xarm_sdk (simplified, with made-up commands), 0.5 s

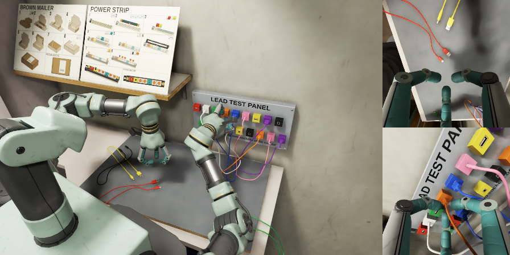R 724 71 250, 97 17 -18, -18 -4 -98, 20, tips 0 -18 133, 16 9 133, -15 9 133. L 469 216 141, 0 0 -100, 79 61 0, 23, tips 0 19 133, 17 -9 133, -17 -10 133. Base. Camera -52 -350 799, 66 50 -56, 57 -82 -6
right.set_servo_cartesian([724.2, 71.3, 249.9, -100.4, -0.7, -80.1])
right.set_gripper_position(121)
right.move_thumb(0.0, -18.1, 132.7)
right.move_index(16.4, 9.3, 132.9)
right.move_middle(-15.3, 8.6, 132.5)
left.set_servo_cartesian([469.4, 216.1, 141.1, 179.8, 0.2, 127.7])
left.set_gripper_position(135)
left.move_thumb(0.0, 19.2, 132.7)
left.move_index(16.7, -9.5, 132.7)
left.move_middle(-16.9, -9.5, 132.7)
base.move(0.0, 0.0, 0.0)

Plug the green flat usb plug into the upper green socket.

right.set_servo_cartesian([630.8, 48.5, 266.3, -89.9, -0.2, -79.2])
right.move_thumb(0.0, -17.5, 132.2)
right.move_index(16.1, 9.7, 133.3)
right.move_middle(-15.2, 8.6, 132.6)
left.set_servo_cartesian([468.4, 211.6, 140.8, 179.8, 0.2, 127.7])
left.set_gripper_position(146)
left.move_thumb(0.0, 20.3, 132.7)
left.move_index(17.7, -10.5, 132.8)
left.move_middle(-17.9, -10.5, 132.7)
